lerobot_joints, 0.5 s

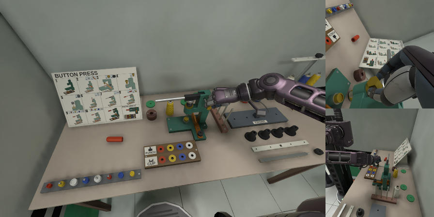R joints 90 80 -99 103 142 -48 -96, 458 -251 213, 38 26 -89, 2 96 29, 6, tips 13 26 104, 14 52 105, 6 38 52, -8 35 47, -18 35 42. Torso joints 682. Base. Camera 128 -14 602, 66 -9 -75, -14 -99 0
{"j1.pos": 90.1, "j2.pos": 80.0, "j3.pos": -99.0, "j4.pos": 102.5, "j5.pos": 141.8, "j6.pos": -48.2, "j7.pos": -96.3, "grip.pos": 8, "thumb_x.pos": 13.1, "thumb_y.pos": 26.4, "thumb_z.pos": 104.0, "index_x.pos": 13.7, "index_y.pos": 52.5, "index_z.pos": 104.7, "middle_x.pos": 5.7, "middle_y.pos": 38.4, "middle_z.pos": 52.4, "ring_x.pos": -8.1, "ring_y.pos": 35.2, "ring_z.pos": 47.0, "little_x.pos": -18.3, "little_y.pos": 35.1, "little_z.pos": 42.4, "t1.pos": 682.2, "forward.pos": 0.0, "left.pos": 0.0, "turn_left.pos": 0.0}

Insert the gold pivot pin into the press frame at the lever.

{"j1.pos": 89.7, "j2.pos": 78.6, "j3.pos": -98.7, "j4.pos": 100.8, "j5.pos": 142.0, "j6.pos": -47.9, "j7.pos": -96.6, "grip.pos": 0, "thumb_x.pos": 14.7, "thumb_y.pos": 42.5, "thumb_z.pos": 98.3, "index_x.pos": 15.8, "index_y.pos": 37.4, "index_z.pos": 99.0, "middle_x.pos": 5.7, "middle_y.pos": 37.9, "middle_z.pos": 52.8, "ring_x.pos": -8.2, "ring_y.pos": 35.3, "ring_z.pos": 46.9, "little_x.pos": -18.1, "little_y.pos": 35.2, "little_z.pos": 42.3, "t1.pos": 682.2, "forward.pos": 0.1, "left.pos": -0.1, "turn_left.pos": 0.0}
